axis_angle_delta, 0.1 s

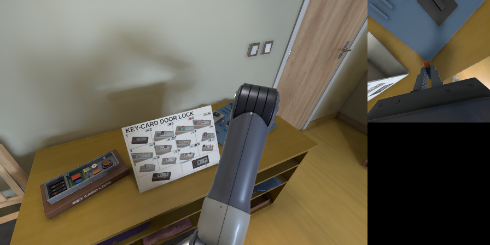R 364 -466 95, 0 0 -100, -47 -88 0, 13. Base. Camera 12 104 734, 64 -42 -64, -55 -83 0

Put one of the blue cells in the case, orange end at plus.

position: -1.9 4.7 2.0; rotation: 0.10 0.14 -0.98 3.0; gripper: 0.7
base: 0.0 0.0 0.0
